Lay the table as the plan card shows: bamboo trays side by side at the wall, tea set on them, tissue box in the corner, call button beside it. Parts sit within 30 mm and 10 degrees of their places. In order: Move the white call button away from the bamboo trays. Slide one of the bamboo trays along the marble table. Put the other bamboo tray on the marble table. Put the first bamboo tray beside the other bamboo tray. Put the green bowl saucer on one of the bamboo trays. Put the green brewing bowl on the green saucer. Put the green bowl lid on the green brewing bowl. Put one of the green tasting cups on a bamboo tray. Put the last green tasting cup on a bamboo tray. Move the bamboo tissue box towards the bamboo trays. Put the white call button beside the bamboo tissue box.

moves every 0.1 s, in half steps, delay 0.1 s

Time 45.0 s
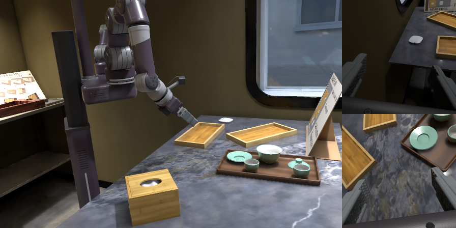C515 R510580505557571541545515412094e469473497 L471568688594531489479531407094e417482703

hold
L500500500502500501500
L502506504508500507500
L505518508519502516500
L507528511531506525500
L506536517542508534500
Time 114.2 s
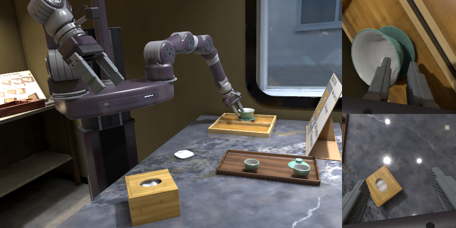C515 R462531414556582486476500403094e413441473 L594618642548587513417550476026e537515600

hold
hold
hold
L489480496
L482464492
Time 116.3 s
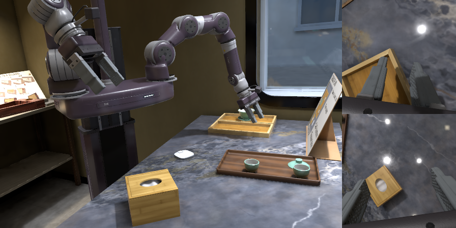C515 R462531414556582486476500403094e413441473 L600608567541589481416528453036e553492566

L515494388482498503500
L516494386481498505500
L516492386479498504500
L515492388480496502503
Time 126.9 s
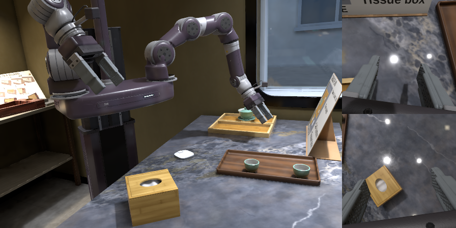C515 R462531414556582486476500403094e413441473 L605604549546579459433500426061e556493565

L499498388500528500503
L500498389500528500500
L500498389498528499503
L500498389497528501500
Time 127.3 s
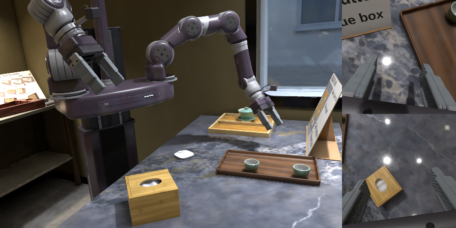C515 R462531413556582486476500403094e413441473 L605604525536579450419500441067e560494551

L499498388499528502503
L499498388500528500500
L499498391498528499503
L499498391498528499500
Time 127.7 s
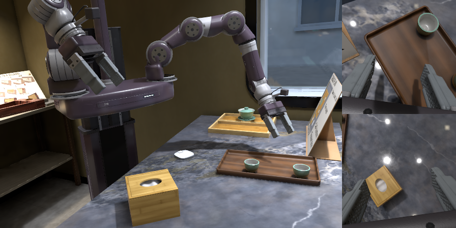C515 R462531413556582486476500403094e413441473 L605604501525579444409500459073e562496536

L499500395498526499500
L498500406500524500500
L498498420500520500500
L500496442498514499500
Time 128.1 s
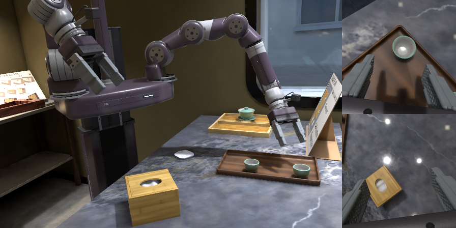C515 R462531413556582486476500403094e413441473 L605605481515579441403500476073e562499523

L499496462498510499503
L498496483
hold
hold
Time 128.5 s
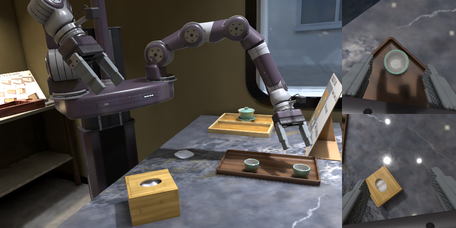C515 R462531413556582486476500403094e413441473 L605604475512579440402500480076e562501520

hold
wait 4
L496498502
hold
hold
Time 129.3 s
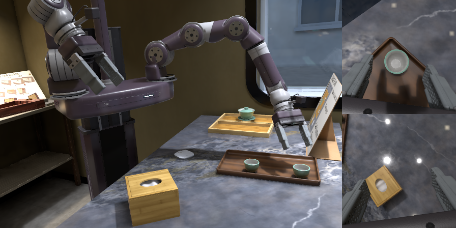C515 R462531413556582486476500403094e413441473 L605605476512579440402500480076e562501520

hold
L499512495500502500500
L501530487
L503544483500502500500
L504548481500502500500
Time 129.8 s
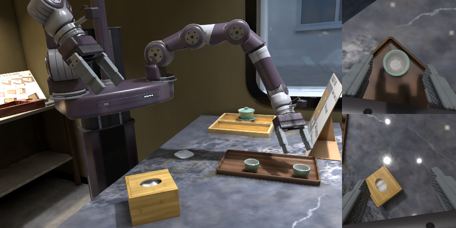C515 R462531413556582486476500403094e413441473 L605610473511579440402499482076e563507519

L503542483
L501534487499502497500
L499528490
L499526490500500500500
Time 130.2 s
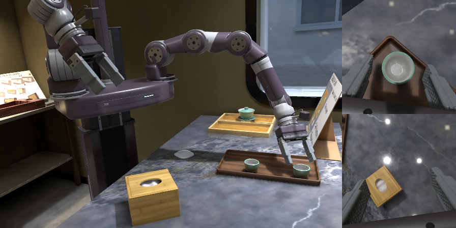C515 R462531413556582486476500403094e413441473 L606619470510579439401500483076e563516517

L501522491
L500518496
L499508497
L498500499
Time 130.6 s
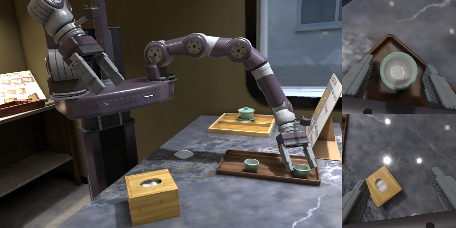C515 R462531413556582486476500403094e413441473 L606623469510579439401500483076e563520516

hold
hold
hold
L499498502500500500470
hold
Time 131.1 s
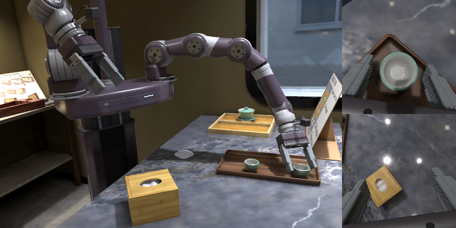C515 R462531413556582486476500403094e413441473 L606623469510579439401500483076e563520516

hold
hold
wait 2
L498484499500500500490
L500468500
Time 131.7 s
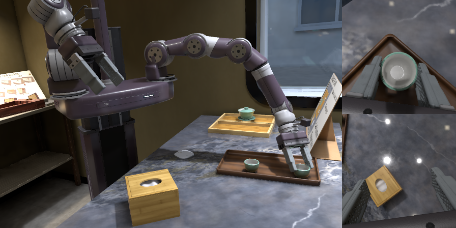C515 R462531413556582486476500403094e413441473 L606621469510579439402500483052e563519516

L508454502501498498500
L517450507500494500500
L535458511500490500500
L547472514500488500500
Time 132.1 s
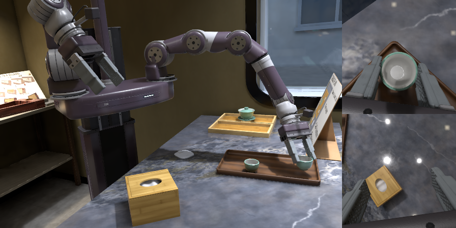C515 R462531413556582486476500403094e413441473 L612613470514579440403500478052e563512517

L544486512500488500500
L532490509498490499500
L513494505
L503494502
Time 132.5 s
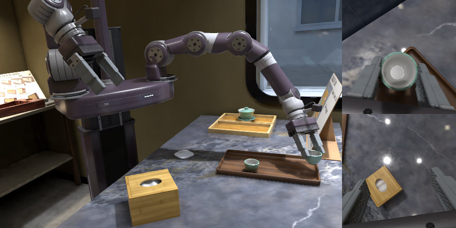C515 R462531413556582486476500403094e413441473 L618612472517579440404499472052e564514519

hold
hold
B500500501
B496501508
B490503520
